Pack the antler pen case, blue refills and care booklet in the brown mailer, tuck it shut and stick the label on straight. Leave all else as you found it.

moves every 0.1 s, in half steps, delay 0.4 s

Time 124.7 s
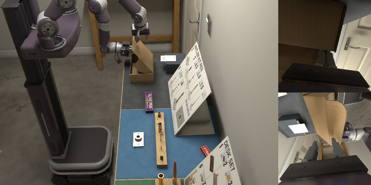C540 R492734649503591542400503500046e443632614 L492765672599514496504498600006e431688675

R467520501
R469530499
R476536499500500500500
R484542500
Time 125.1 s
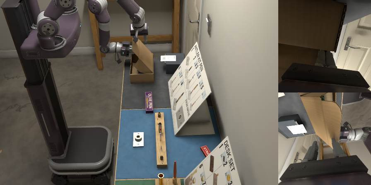C540 R489735650503591542400503501046e442631615 L492765672599515496504498600006e431688675

R491544502
R502542500
R510540500500500500500
R516536502500500508500
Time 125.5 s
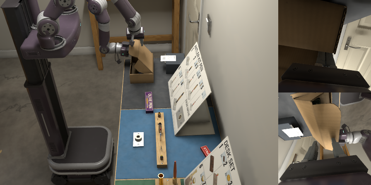C540 R484741650504590543400503502046e442632615 L491765672599513496504498600006e431689675

R518528502500500518500
R516520502502500521500
R510516500500500518500
R504512499
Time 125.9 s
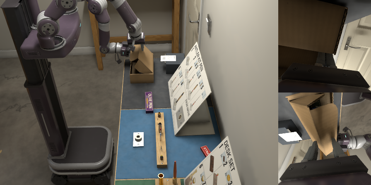C540 R486750650501590543400500501046e447640616 L491765672599514496504498600006e431689675

hold
R496506499500502500500
hold
hold
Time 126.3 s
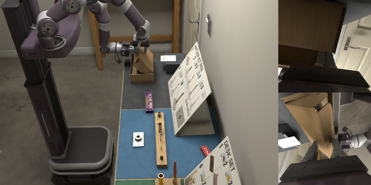C540 R488752650489590542401488501047e451646616 L492765672599514496504498600006e431688675

L498496500500500500518
hold
hold
hold
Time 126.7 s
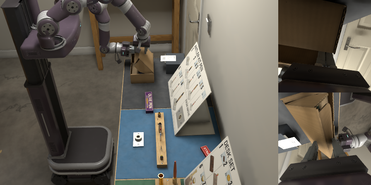C540 R489752650489590543401488502047e452647616 L492765672599514496504498600006e431688675

L496500499
L490500500
L481498502
L467494501
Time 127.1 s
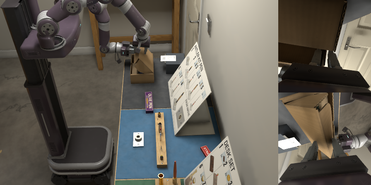C540 R488753650490590543401488502047e452647616 L492765672599514496504498600024e431688675

L452492502
L442492502e491496477
Re502502500 L444492504502502500500e499498477
Re500504500 L463494510508508508500e516482503
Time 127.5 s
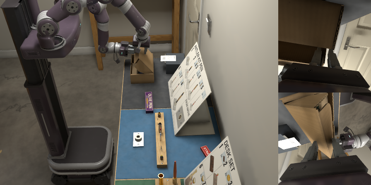C540 R488753650490590543401488502047e452647616 L489765672599514496504498600024e430688674

L484494519513516517500
L493494521515520524500
L495496523517522524500
L495496521518524522500
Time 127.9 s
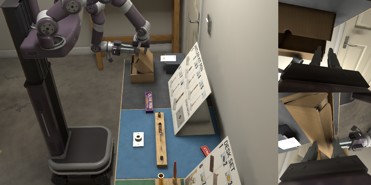C540 R488753650490590543401488502047e452647616 L478763673599516495506497600024e428687670

L496494520518526522500
L498494518518526522500
L500494518518526522500
L502496517518526520500
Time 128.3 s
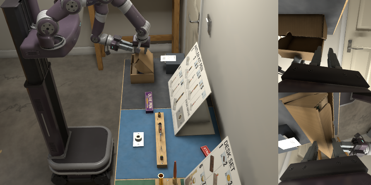C540 R488753650490590543401488502047e452647616 L476762678592535482524487596024e435675685

L502496517518526520500
L503496515518528520500
L503496513518528518500
L506498511518528518500
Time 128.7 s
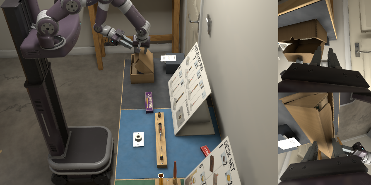C540 R488753650489590542401488502047e452647616 L475761681582550473541481589024e437666695

L508498512518528518500
L508500510518526518500
L511500507521526517500
L512502503521526517500
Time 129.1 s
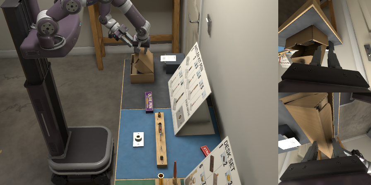C540 R488753650489590542401488502047e452647616 L476761684568565465561477576024e437655704

L511504498519528516500
L511506496517528516500
L511508494517528516500
L510510490515530518500
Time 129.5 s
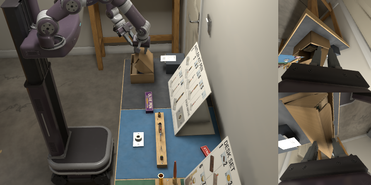C540 R488753650489590542401488502047e452647616 L478761686551578463578477558024e438648706

L509512486515530518500
L510514484513530517500
L509516479513530517500
L508520475511530517500
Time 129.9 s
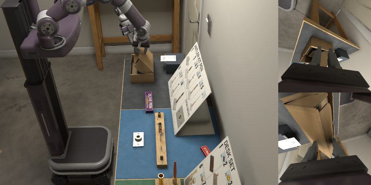C540 R488753650490590542401488502047e452647616 L481763685533588465591481538024e443645704

L508520475511530517500
L504516480509524514500
L501510486506516510500
L500504492503508505500
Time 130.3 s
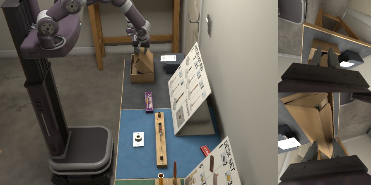C540 R488753650490590542401488502047e452647616 L483767682513594468598491515024e452646700

L499500496
hold
hold
R498498500
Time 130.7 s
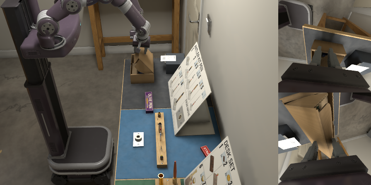C540 R488753650490590542401488502047e451647616 L485770678500596472600500499024e457651695

hold
hold
hold
L501508494
R498500500500500500503 L504516491
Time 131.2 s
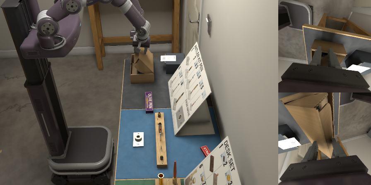C540 R488753650489590542401488502047e451647616 L485770678499596472600500499024e457651694

L504518493
R498500500500500498500 L502514498
R496504501501500494500
R494510501500500490500 L498508500
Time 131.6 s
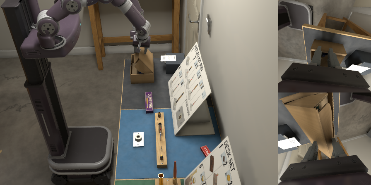C540 R488753650489590542401487502047e451647616 L485771677499596472600500499024e457652694

R494516501500500482500
R491520502500500473500
R491522502498500471500
R492522500498500471500
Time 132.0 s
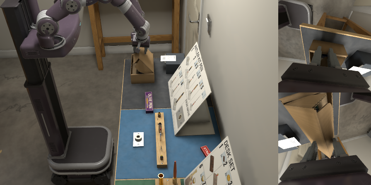C540 R488753650491590543401489502050e451647616 L486773677500596472600500499024e458654693

R492522498498500473500
R490522498497500475500
R490524498499500475500
R488526497499500475500
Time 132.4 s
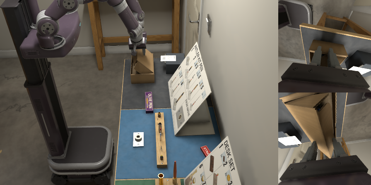C540 R486757650509590543400509502050e447645617 L486773676500596472600500499024e458654693

R486524497498500479500
R484522498498500489500
R480518500498500510500
R473512500500500527500
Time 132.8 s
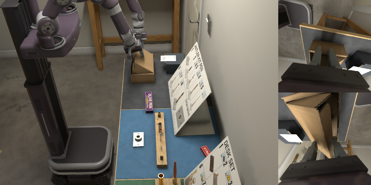C540 R485761650524587543403526502050e441649617 L486773676499596471600500499024e458654693

R473510500500500535500
R473510500502500537500
R480510500502500537500
R486510499500500535500
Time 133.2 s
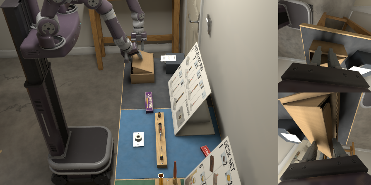C540 R482765650531585542406533501051e436653617 L486773676499596471600500499024e458654693

R492512500500500535500
R496510499501500531500
R498508500501500523500
R498506500501500515500
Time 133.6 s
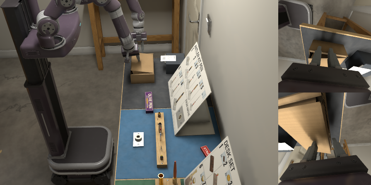C540 R478767650509590543400509502050e447651618 L486773676499596471600500499024e458654693

R498502500500500508500
hold
hold
R500496500497502495507 L498498500502500498483
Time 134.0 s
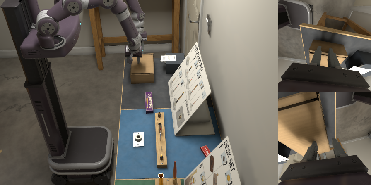C540 R477769650490590543401489501050e453655618 L486773676499596472600500499024e458654693

R502490498492502488500 L500488502
R507478497489504477500 L505466507502498500500
R507472497486506470500 L506446518
R511470498485506468500 L518442537
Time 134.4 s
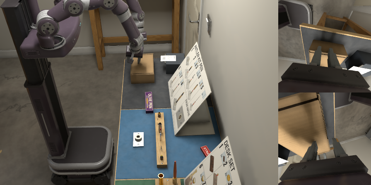C540 R477769650488590543401486502050e453655618 L486773677499596472600500499020e458654693

R518476502483506467500 L531448554
R529484508483506466500 L536458557
R540488513483506466500 L532466550
R544490514485506468500 L519478533
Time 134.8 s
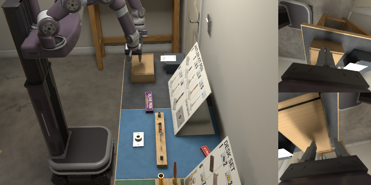C540 R479766650502593536400501505057e449649620 L487767678500596473600500500005e456649694

R544492516485508468500 L510486519
R546492516485508466500 L505492507
R546490516483506466500
R548490517483506466500
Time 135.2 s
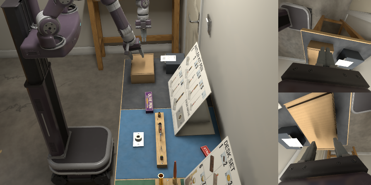C540 R485762651527593524404526508057e440647625 L494758690499596472600500500005e455645702

R549488519485506466500
R547488519485506466500
R545488518485506466500
R536490514490504471500
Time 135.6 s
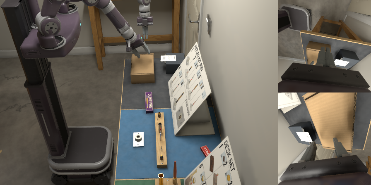C540 R495761655549586512413549508057e429656628 L496756692500596472600500500005e455644703

R525492510494504480500
R513494505496502489500
R504496501
hold
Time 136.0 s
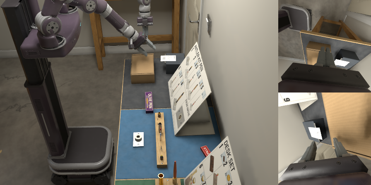C540 R505759659568573500427568504057e425667631 L496756692499596473600500500005e455644703

R498498498500500498500
hold
hold
hold
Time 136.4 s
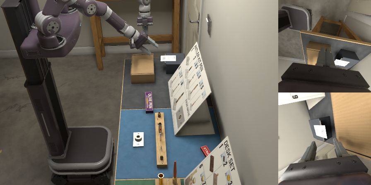C540 R509757661575566496434575503057e424671633 L496756692499596473600500500005e455644703

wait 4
R506502491
R518506485
R531512480500502500500
R542518477
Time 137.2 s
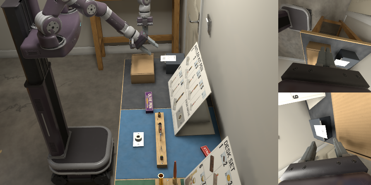C540 R509757661575566496434575503057e424672633 L496756692499596473600500500005e455644703

R543524481
R538526488
R528522494
R517516496
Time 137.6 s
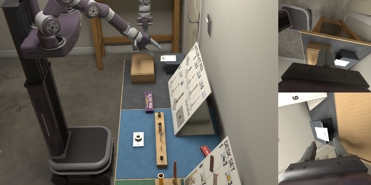C540 R514760658575566496434575504057e427674632 L496756692500596473600500500005e455644703

R509506498
hold
hold
hold
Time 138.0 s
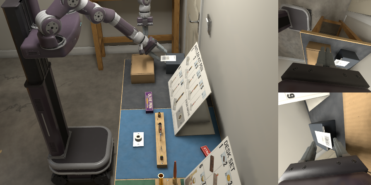C540 R522765656575566495434575504057e433681632 L496756692500596473600500500005e455644703

R498498498
hold
R498498498500500500460
R497498497500500500460
R498496498500500498464
hold
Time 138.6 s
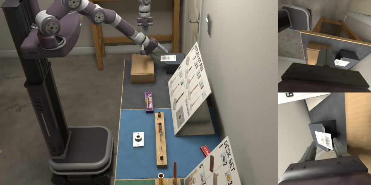C540 R523766656575566496434575504057e434682632 L496756692499596473600500500005e455644703

hold
R500490498
R500480500500500498500
R492464500501498496500
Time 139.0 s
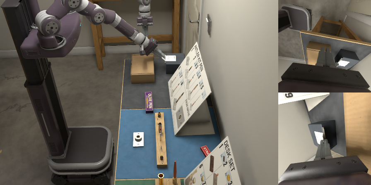C540 R523766655575566496434575504000e434682632 L496756692500596473600500500005e455644703

R484450500499496494500
R470442497499496494500
R456444494499498494500
R435466488499498496500e459454489 Le502504502
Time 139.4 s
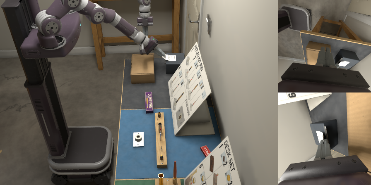C540 R523763656576565496435576504000e433681632 L496756692499596473600501500005e455644703

R418492482499498496500e457460490 Le502506500
R407508475499498496500e461466491 Le500504500
R406514473501498496500e469466499 Le498502500
R413516475501498496500e482470506 Le498502500
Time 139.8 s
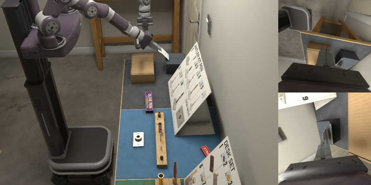C540 R513752655579561498439579502000e424670629 L496756692499596472600501499005e455644703

R427514480501498496500e490478510 Le498502500
R448510486e492490508
R467506491498500498500e496494507 Le500500500
R483504494e501498506
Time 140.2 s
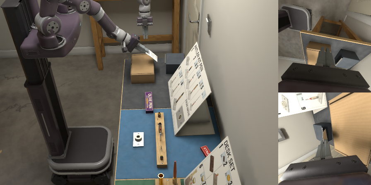C540 R497754650581559499441581501000e418664627 L496756692499596472600501500005e455645703

Re505496503
R496498499
hold
hold
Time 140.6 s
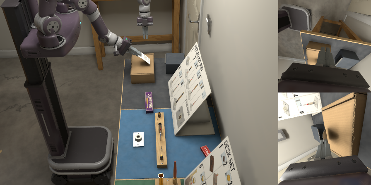C540 R487756648582557500443582500000e416661629 L496756692499596473600500500005e455645703

hold
R500504498 L497500485
R502512498 L499504469
R500518500e512516511 L498510444
R494522499e515514514 L498516424
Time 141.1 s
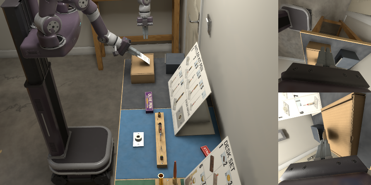C540 R487756648582557500443582500000e416661630 L496756692499596473600500500005e454645703

R488524497e513514515 L499518412
R484524498e513514515 L500518408
R484524498e515514518 L500516408
R486526499e515516516 L500518408
